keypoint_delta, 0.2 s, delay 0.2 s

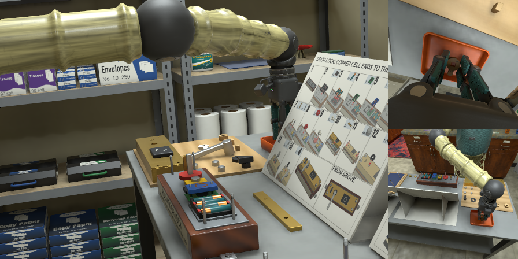R 209 332 1401, 0 100 0, -23 -1 97, 27. Camera 381, -2 21 98, 100 8 0

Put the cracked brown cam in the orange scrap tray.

R500526499493501527506501474
